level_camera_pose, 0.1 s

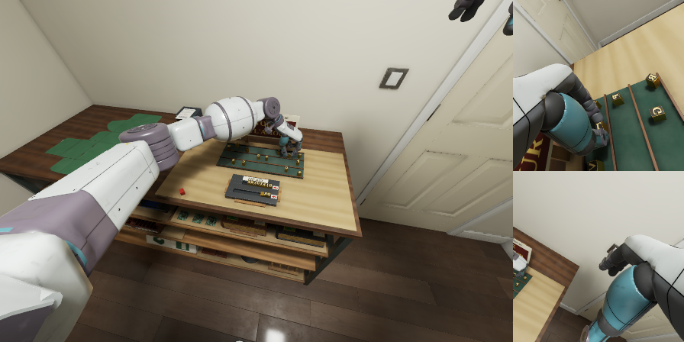R 395 43 406, 0 100 0, 20 0 98, 119, tips 21 -14 152, 30 130 154, 6 130 155. L 159 580 652, 0 100 0, -100 0 -1, 2, tips 21 -42 153, 24 -75 155, 9 -54 90. Base. Head 12 47. Camera 626, 0 74 68, 100 0 0
R599511352500600500520500598119t500500500i500500500m500500500 L540645413500600500400500499002t500500500i500500500m500500500 B500500500 E500500

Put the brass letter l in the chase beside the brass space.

R599511351 L540643413500600500400500499000t501489497i502510497m500500496
